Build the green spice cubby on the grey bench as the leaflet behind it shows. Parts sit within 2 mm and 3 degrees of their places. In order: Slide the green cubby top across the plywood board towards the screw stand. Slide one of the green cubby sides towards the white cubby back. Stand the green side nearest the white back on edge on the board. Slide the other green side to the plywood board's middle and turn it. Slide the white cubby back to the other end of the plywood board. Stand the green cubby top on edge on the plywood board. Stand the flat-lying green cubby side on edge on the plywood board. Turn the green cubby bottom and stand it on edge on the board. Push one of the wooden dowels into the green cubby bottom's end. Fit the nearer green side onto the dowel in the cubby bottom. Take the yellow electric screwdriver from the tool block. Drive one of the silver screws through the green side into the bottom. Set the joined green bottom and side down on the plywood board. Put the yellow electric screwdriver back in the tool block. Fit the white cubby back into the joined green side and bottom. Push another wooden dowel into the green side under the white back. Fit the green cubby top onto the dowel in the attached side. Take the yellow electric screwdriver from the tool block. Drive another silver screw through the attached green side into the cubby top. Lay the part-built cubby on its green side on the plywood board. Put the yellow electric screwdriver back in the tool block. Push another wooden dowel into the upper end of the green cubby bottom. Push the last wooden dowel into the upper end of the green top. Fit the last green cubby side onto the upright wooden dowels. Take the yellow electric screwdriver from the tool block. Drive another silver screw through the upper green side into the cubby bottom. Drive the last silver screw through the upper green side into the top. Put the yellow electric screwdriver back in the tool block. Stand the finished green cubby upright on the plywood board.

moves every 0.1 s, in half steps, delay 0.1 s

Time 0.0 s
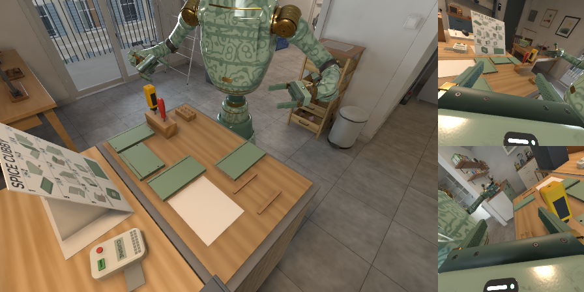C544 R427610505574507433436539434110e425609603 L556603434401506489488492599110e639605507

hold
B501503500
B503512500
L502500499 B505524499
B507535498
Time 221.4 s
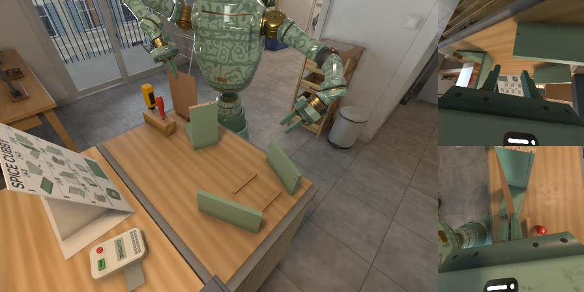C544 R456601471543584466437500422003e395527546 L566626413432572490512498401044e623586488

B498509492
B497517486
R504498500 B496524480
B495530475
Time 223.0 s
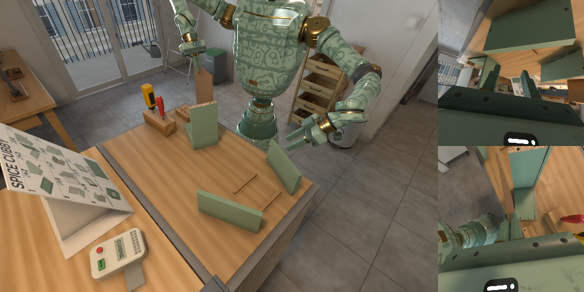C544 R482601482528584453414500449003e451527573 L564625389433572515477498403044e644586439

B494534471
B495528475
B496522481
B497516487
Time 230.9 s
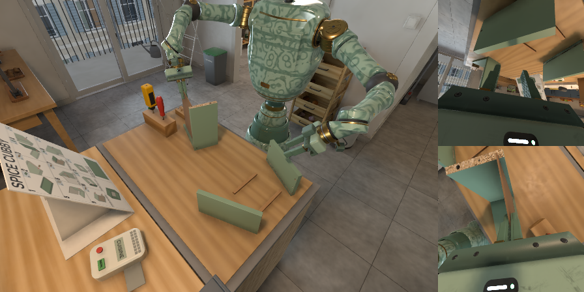C544 R465619454521585451408501461003e468551549 L562625382435572522466498406044e647586422

hold
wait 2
R500498500
hold
hold
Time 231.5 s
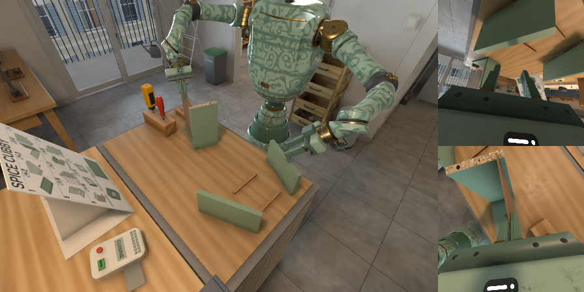C544 R465618454521585451408501461003e468551549 L562625382435572522466498406044e647586422

hold
R502500499500500500520
hold
R502502499
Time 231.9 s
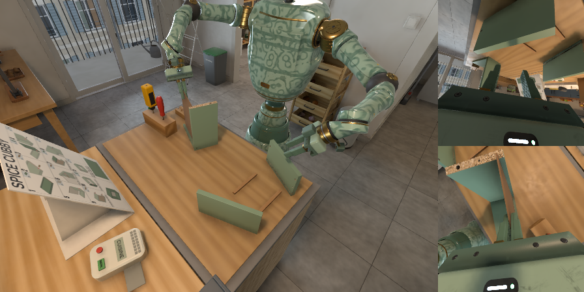C544 R465618454521585451408501461017e468551548 L562625382435572522466498406044e647586422

hold
hold
R499498503
R500496504
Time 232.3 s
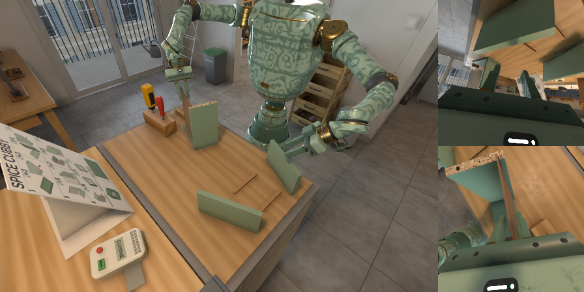C544 R465619454521585451408501461023e468551548 L562625382435572522466498406044e648586422

R498486510
R494474516
R489454529
R486440541
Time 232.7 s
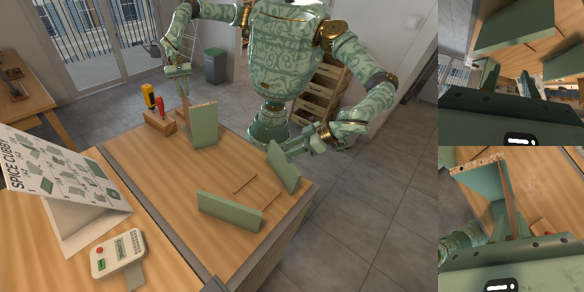C544 R464615456521585451408501461023e468549550 L562625381435572523466498406044e647586422

R483438560495500498500
R484452575491498495500
R485490584488494492500
R486530581485492491500
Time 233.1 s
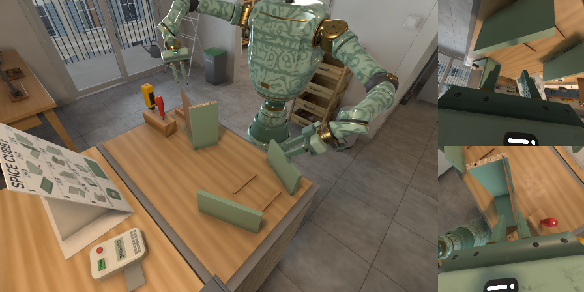C544 R460604469523582448408500461023e465544565 L562625382435572523466498406044e647586422

R488568571486492493500
R491590559489492494500
R493600547490494493500
R492604541491496495500
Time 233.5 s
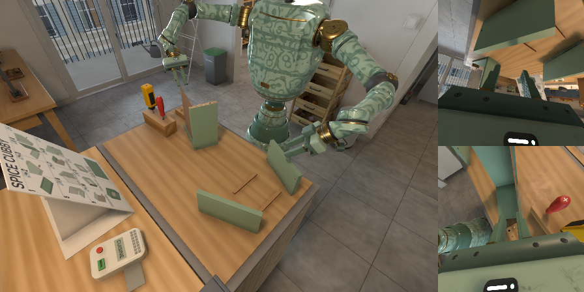C544 R458619483530575441410501456023e461556581 L562625382435572523466498406044e647586422

R493606538492496497500
R494606536494496496500
R495590528497496497500e506568513
R496570520497498497500e509560509
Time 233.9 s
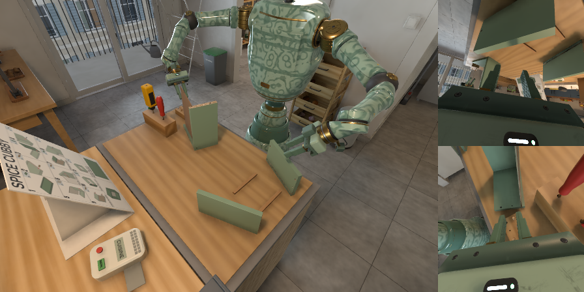C544 R456641491533572439412501453023e461570586 L562625382435572522466498406044e647586422

R499544512497498499500e507540506
R501518506e504520505
hold
R500498500
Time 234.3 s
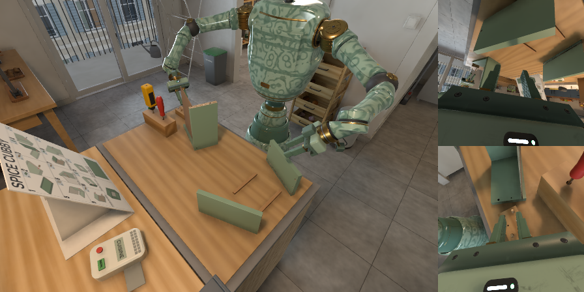C544 R456649493534570438412501452023e462579588 L562625382435572523466498406044e647586422

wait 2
R504504494
R509512485
R514522474
R517530466
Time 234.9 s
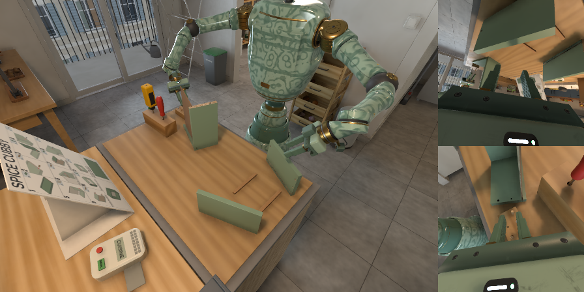C544 R457650492534570438412501452023e462580586 L562625382435572522466498406044e647586422

R517532466498500501500
R513532475
R508526488
R503518497
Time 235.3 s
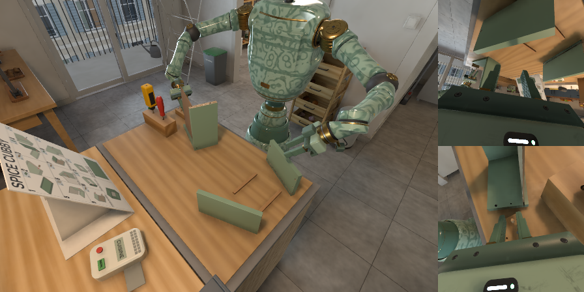C544 R460657485534570438412500452023e463585580 L562625381435572523466498406044e647586422

R500508500
hold
hold
R501500502500500500478
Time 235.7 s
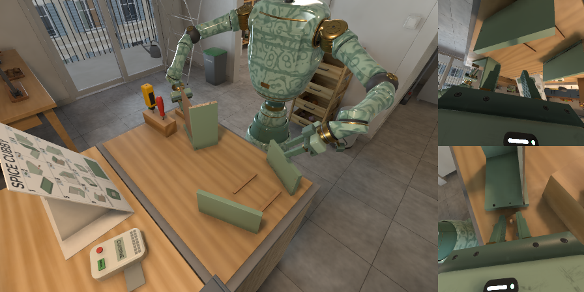C544 R460660485534570438412500452023e463587578 L562625382435572522466498406044e647586422

hold
hold
hold
hold
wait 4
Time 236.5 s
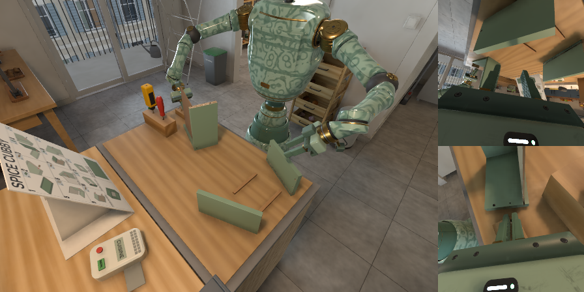C544 R460660485534570437412500452006e463587579 L562625382435572523466498406044e647586422

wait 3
R500496500
R500488500
R500476500
R503462501
R505442502
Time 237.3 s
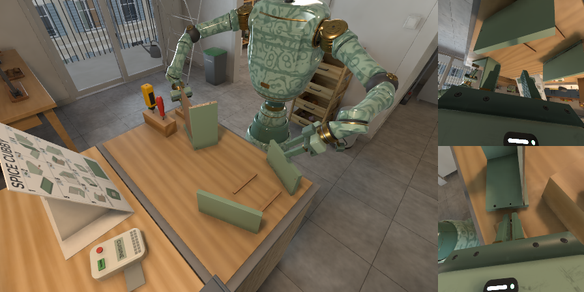C544 R460657485534570438412500452006e463585579 L562625382435572523466498406044e647586422

R512432501500502500500
R525440502
R538464501
R544510496
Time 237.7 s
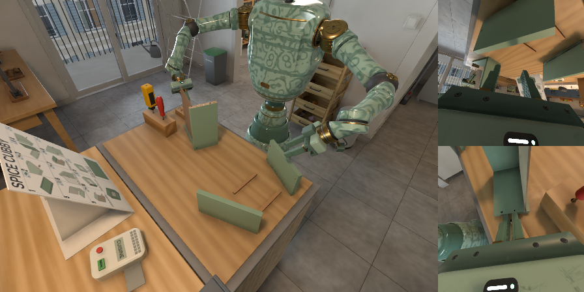C544 R463645485533570437412500453006e461578583 L562625382435572523466498406044e647586422

R545552493502498499500e502516479
R539564494
R527552497
R515530500
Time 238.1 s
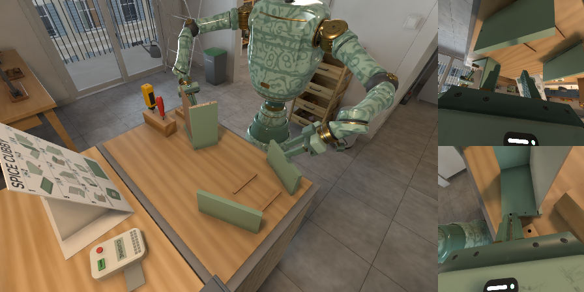C544 R472652484534571438412501452006e462580581 L562626381435572523466498406044e647586422

R504510500
hold
hold
hold
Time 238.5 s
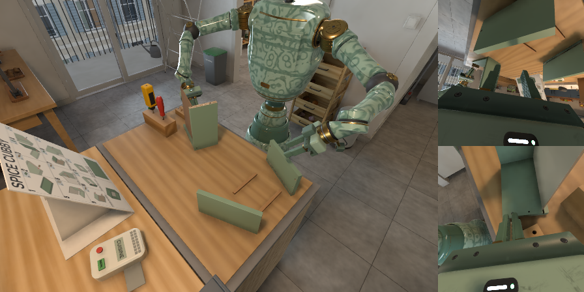C544 R473656483534571438412501452006e462582580 L562625382435572523466498406044e647586422

R503500497
R505500491
R510502484
R512502477
R513504476
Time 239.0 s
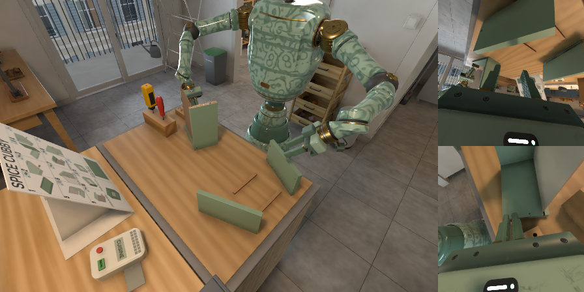C544 R474657482534571438412501452006e462582578 L562625382435572523466498406044e647586422

R511506480500498500500
R508508488
R504508494
R503508497
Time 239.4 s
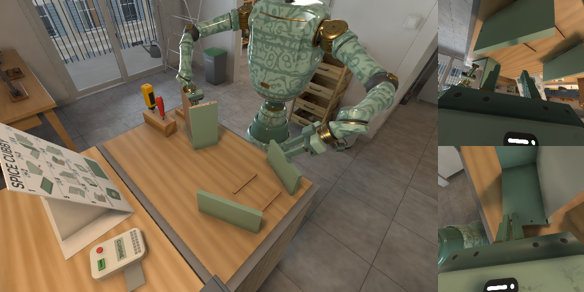C544 R476658477535571439413501451006e463584574 L562625382435572523466498406044e647586422

R502508499
R501508502
R499510503
R498510501
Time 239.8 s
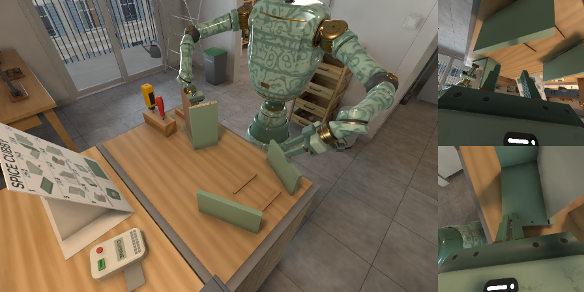C544 R477660477535571438413501452006e463585573 L562625382435572523466498406044e647586422

R501510502
hold
R500508500
hold
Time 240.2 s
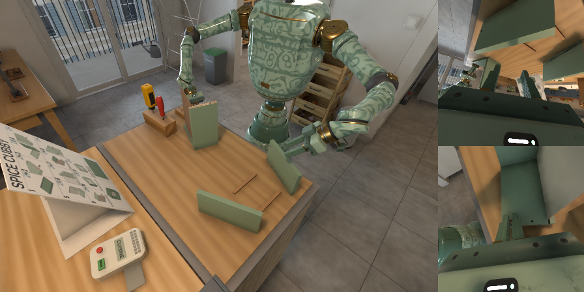C544 R477661477535570438413501452006e463586573 L562625382435572522466498406044e647586422

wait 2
R500510500
R500514500
R500518500
R500522500
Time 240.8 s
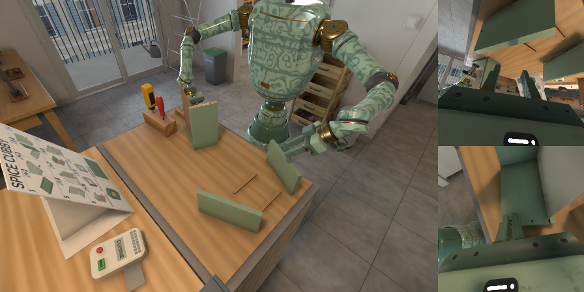C544 R477661477535570438413501451006e464587573 L562625382435572522466498406044e647586422

R500522500
R500520500
R500520500
hold
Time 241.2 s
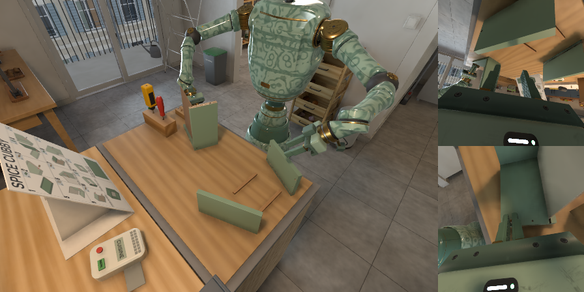C544 R477662477535570438413501452007e464588573 L562625382435572522466498406044e647586422

hold
hold
R500512500 L491510489
R500508500503500501516 L483522477502500499500
R500504500 L475532465502498499500
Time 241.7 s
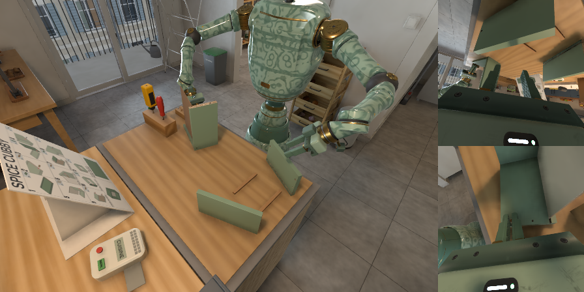C544 R477662477535570438413501452006e464588573 L562626381435572522466498406044e646587422

R500496500 L474534461502498499500
R501480502 L481524473
R499470503501498502540 L491512489
R496460506498490505540
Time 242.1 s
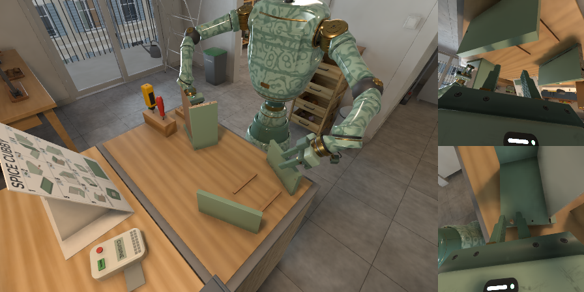C544 R477662477535571438412501452022e463586573 L557632374435572524466500406044e635590420

R493454510496480511514
R488460517492466517500 L500500500
R484466523489454520500
R483470525488448523500e498492505
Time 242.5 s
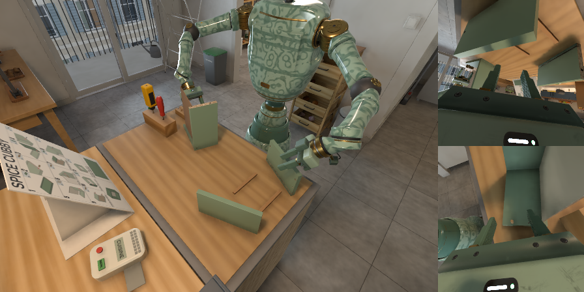C544 R475653479538572441421493440066e462582575 L557633373435572523467500406044e634590420

R483470525489444525500
R483472525489442525500
R483474525490442522500
R484472523492444521500
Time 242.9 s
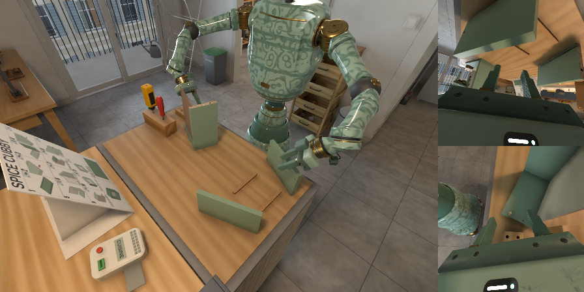C544 R471647484546575452453475415066e462581576 L557633373435572523467500406044e634590420

R484470523492442521500
R486472522492442521500
R483472521492442521500
R482470519492442521500
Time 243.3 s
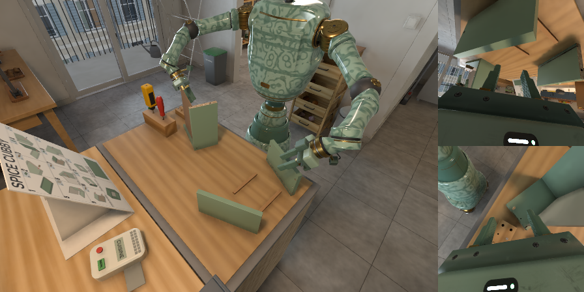C544 R468641489551580468496465406066e462579573 L557633373435572523467500406044e634590420

R482470519494442520500
R481468517493442519500
R481468515493440519500
R480466514493440519500e501472473
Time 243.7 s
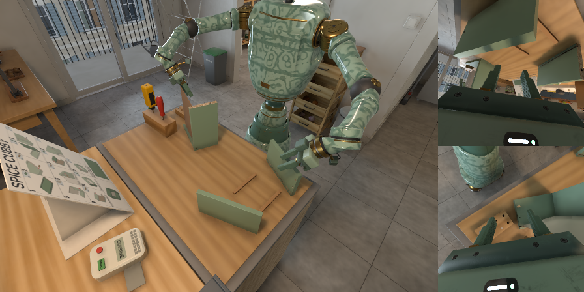C544 R464635493549586485540462417066e462575568 L557633373435572523467500406044e634590420

R477466513493440519500
R476464511495442518500
R475462509494442516500
R475462507491442515500
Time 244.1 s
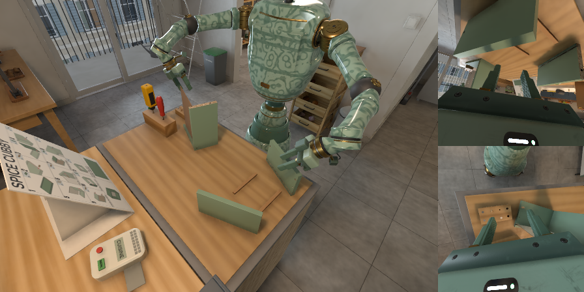C544 R459628495540591499576466445066e462570563 L557633373435572523467500406044e634590420

R474462505491440515500
R473460503491440515500
R472456502491440515500
R471456500491440515500
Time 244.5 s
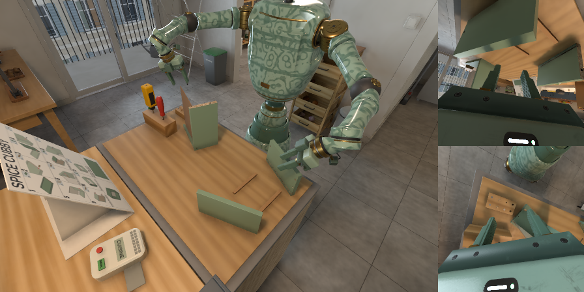C544 R453620496528596508595473486066e463566559 L556633373435572523467500406044e634590420

R470454496491440513500
R469452494490442511500
R469450494488442512500
R468448492486440513500
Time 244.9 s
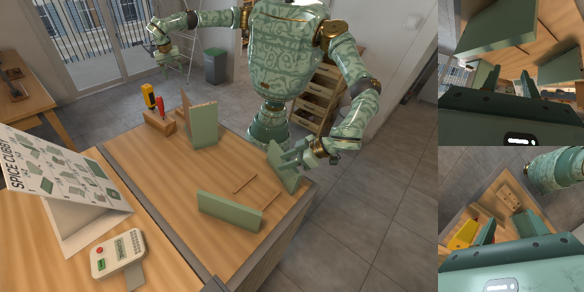C544 R447610496515598510594483530066e463563557 L557633373435572523467500406044e634590420

R467448491488440512500
R469452490489446509500
R475458489488456508500
R484472494492470506500
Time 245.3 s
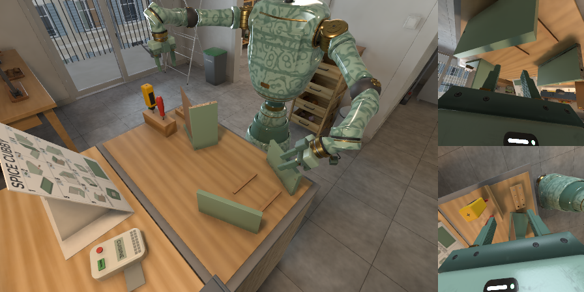C544 R440600494503600504574495567066e464561557 L557633373435572523467500406044e634590420

R491486500497484503500
R497494499
hold
hold
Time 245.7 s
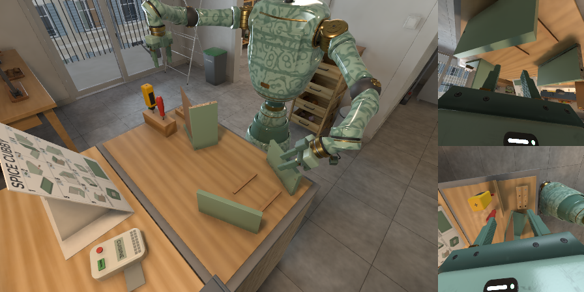C544 R437596493500600501563499578066e464560556 L556633373435572523467500406044e634590420

R501500502
hold
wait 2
B503502499
B506504499
